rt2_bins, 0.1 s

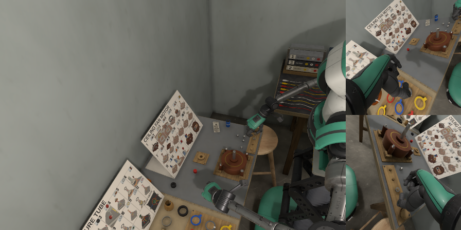R 337 -201 36, -1 0 -100, 71 70 0, 12, tips 18 28 106, 18 67 107, 6 43 74, -10 40 66, -21 39 59. L 400 319 188, -11 -14 -98, -82 58 1, 31, tips 16 -15 107, 16 -78 108, 6 -44 75, -10 -40 66, -22 -39 59. Base. Camera 238 836 1235, 37 -62 -70, -91 -39 -13

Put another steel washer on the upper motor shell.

0 128 129 125 128 128 128 223 128 128 128 128 128 128 128 128 128 128 128 128 128 128 128 128 128 128 128 128 128 171 128 128 128 128 128 128 128 128 128 128 128 128 128 128 128 128 128 128
